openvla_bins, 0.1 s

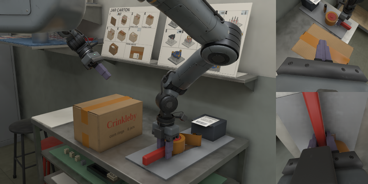R 103 237 1033, -1 97 25, -70 -18 69, 28. L -138 -72 1199, 68 74 -4, -31 24 -92, 0. Base. Camera 525, 1 -97 -26

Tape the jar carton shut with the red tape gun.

128 128 128 128 128 128 131 128 128 128 128 128 128 1 128 128 128
